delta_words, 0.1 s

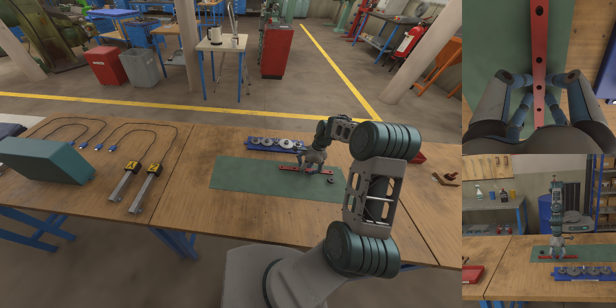R 393 677 517, 0 100 0, 79 0 61, 38, tips 0 -28 157, 29 0 158, 0 29 158, -28 0 158. Base. Camera 696, 0 74 68, 100 0 0

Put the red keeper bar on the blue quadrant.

R right 0 close 31t500513494i480500491m500477489r522500490
